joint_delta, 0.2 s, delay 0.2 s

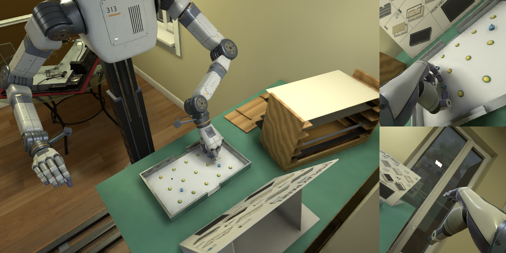R joints -42 34 20 111 10 19 28, 418 -420 172, 82 7 -57, 57 5 82, 96, tips 15 -12 123, 21 106 124, 4 106 125, -13 107 122, -28 104 102. L joints 41 28 -80 93 9 -65 76, 518 66 6, 1 0 -100, -100 4 -1, 14, tips 18 -26 107, 18 -65 108, 7 -44 66, -10 -41 57, -22 -40 52. Torso joints 880. Base. Camera 993 -364 763, -60 43 -68, 62 79 -5

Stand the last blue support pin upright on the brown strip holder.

R500500500500500501500500t500500500r500500500l500500500 L502512509539504466504498t500498499i500500500m499500508r500501505l501501508 B500500500
